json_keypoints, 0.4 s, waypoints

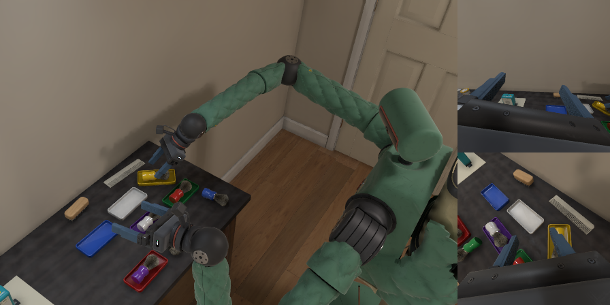R 788 300 122, 37 54 -75, 83 -56 0, 64. L 531 672 402, 99 15 -7, 12 -95 -30, 110. Camera -27 1191 1306, 37 -64 -67, -83 -56 7
{"right": {"points": [743.7, 234.6, 212.9, 753.9, 323.1, 122.3, 823.0, 276.1, 122.6]}, "left": {"points": [412.2, 654.5, 410.7, 538.4, 610.8, 382.8, 522.7, 733.9, 421.4]}}

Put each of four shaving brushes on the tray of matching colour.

{"right": {"points": [702.7, 319.2, 191.7, 670.4, 415.4, 114.4, 756.4, 405.0, 114.1]}, "left": {"points": [412.4, 654.6, 410.5, 538.6, 610.9, 382.7, 522.9, 734.0, 421.4]}}
